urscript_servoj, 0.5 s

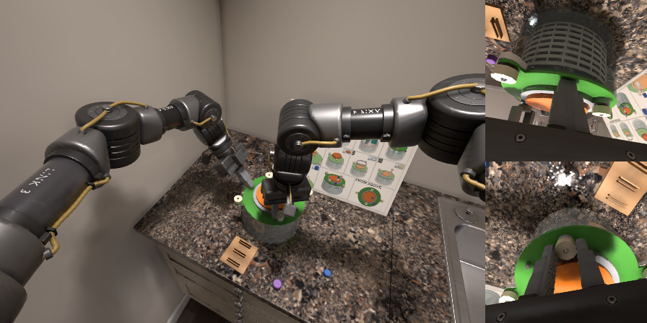R joints 96 5 -107 93 -73 5 162, 501 -45 140, 0 0 -100, -27 96 0, 24. L joints 84 11 -102 49 -62 42 22, 606 53 124, -25 -60 -76, 92 -39 0, 0. Torso joints 884. Base. Camera 131 11 675, 72 9 -69, 13 -99 0
servoj([1.6774, 0.0930, -1.8750, 1.6280, -1.2688, 0.0884, 2.8342]) # right
rq_move(199) # right
servoj([1.4606, 0.1878, -1.7764, 0.8558, -1.0792, 0.7315, 0.3910]) # left
rq_move(255) # left
set_torso([0.884])
set_base([0.000, 0.000, 0.0000])

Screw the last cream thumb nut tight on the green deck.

servoj([1.6818, 0.0887, -1.8942, 1.6239, -1.2496, 0.0933, 2.7134]) # right
rq_move(171) # right
servoj([1.4564, 0.1824, -1.7836, 0.8456, -1.0757, 0.7334, 0.3875]) # left
rq_move(254) # left
set_torso([0.886])
set_base([0.000, 0.000, -0.0002])
